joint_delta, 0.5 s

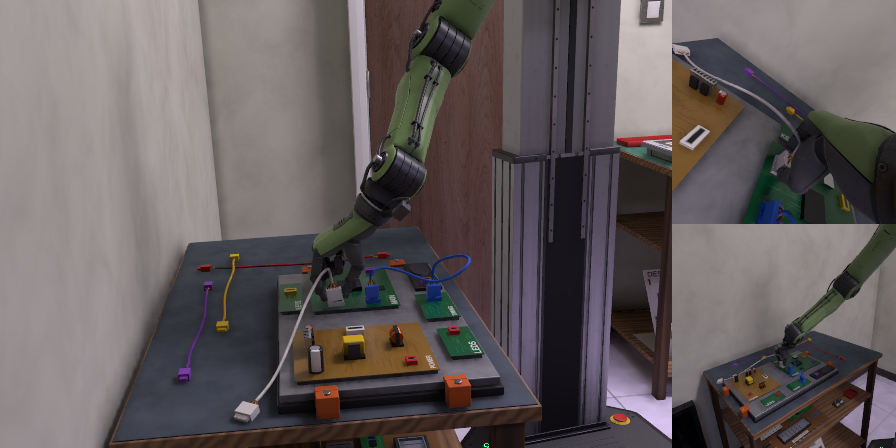R joints 3 37 41 -54 98, 267 -612 835, -5 0 -100, -25 -97 1, 5, tips 12 37 122, 15 69 125, 7 45 63, -10 43 56. Torso joints 934. Base. Camera 1372 -864 1271, -94 22 -27, 24 97 -5

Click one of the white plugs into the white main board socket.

R508497472519495495t509536480i510452475m500500500r500500500 B500500500
